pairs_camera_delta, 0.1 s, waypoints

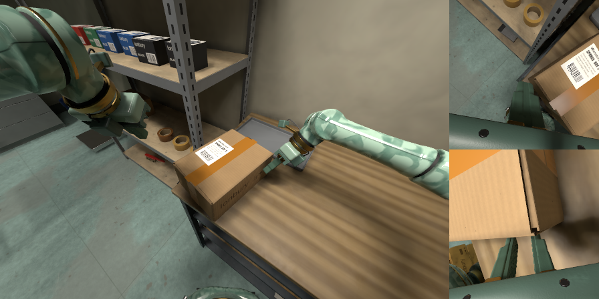R 154 65 518, -53 63 57, 63 -16 76, 20. L -203 -39 366, 2 34 94, 100 4 -4, 0. Base. Head 3 45. Camera 498, 0 -71 -71

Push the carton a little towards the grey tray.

R: position x=+1 y=-14 z=+14 rotation rx=+0.2 ry=+0.1 rz=+0.0 | L: position x=+0 y=+0 z=+0 | base forward=-1 left=+0 turn_left=+0.0 | head pan=-0.4 tilt=+0.0
